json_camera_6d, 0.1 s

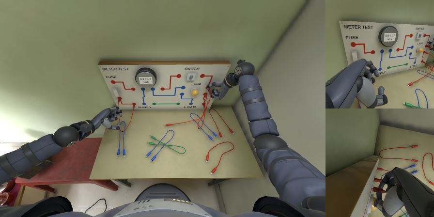R 262 -105 709, -73 -2 68, 50 66 56, 1, tips 17 34 107, 19 56 108, 6 45 63, -11 43 56, -22 42 51. L -202 58 596, 67 30 68, 0 92 -40, 16, tips 17 -25 106, 17 -69 108, 7 -43 74, -10 -40 66, -21 -39 60. Base. Head 0 52. Camera 695, 0 -62 -78
{"right": {"position": [0.262, -0.105, 0.709], "rotation": [0.461, -0.753, 0.470, 0.504, 0.658, 0.559], "gripper": 0.001, "thumb": [0.017, 0.034, 0.107], "index": [0.019, 0.056, 0.108], "middle": [0.006, 0.045, 0.063], "ring": [-0.011, 0.043, 0.056], "little": [-0.022, 0.042, 0.051]}, "left": {"position": [-0.202, 0.058, 0.596], "rotation": [0.743, -0.266, -0.613, 0.000, 0.917, -0.398], "gripper": 0.016, "thumb": [0.017, -0.025, 0.106], "index": [0.017, -0.069, 0.108], "middle": [0.007, -0.043, 0.074], "ring": [-0.010, -0.040, 0.066], "little": [-0.021, -0.039, 0.060]}, "base": [0.000, 0.000, 0.000], "head": [0.000, 0.901]}

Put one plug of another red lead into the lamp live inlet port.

{"right": {"position": [0.264, -0.111, 0.715], "rotation": [0.465, -0.751, 0.468, 0.503, 0.659, 0.559], "gripper": 0.000, "thumb": [0.021, 0.053, 0.096], "index": [0.022, 0.040, 0.097], "middle": [0.006, 0.045, 0.063], "ring": [-0.011, 0.043, 0.056], "little": [-0.022, 0.042, 0.050]}, "left": {"position": [-0.202, 0.057, 0.598], "rotation": [0.744, -0.268, -0.613, 0.000, 0.916, -0.400], "gripper": 0.017, "thumb": [0.017, -0.025, 0.106], "index": [0.017, -0.069, 0.108], "middle": [0.007, -0.044, 0.073], "ring": [-0.010, -0.040, 0.066], "little": [-0.021, -0.039, 0.060]}, "base": [0.000, 0.000, 0.001], "head": [-0.001, 0.901]}
